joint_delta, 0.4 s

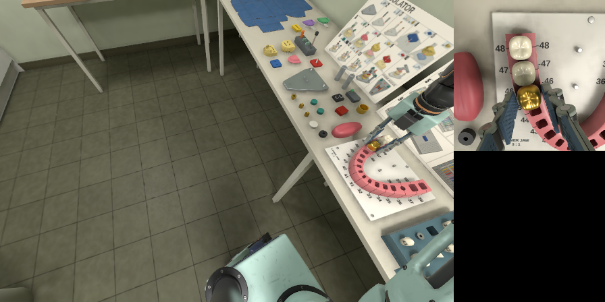R joints -23 42 1 81 -1 57 22, 562 230 74, 0 0 -100, 4 -100 0, 37. Torso joints 345. Base. Camera -47 193 614, 24 43 -87, 87 -49 0

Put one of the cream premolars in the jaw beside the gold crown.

R505467503493499540488496 B500500500
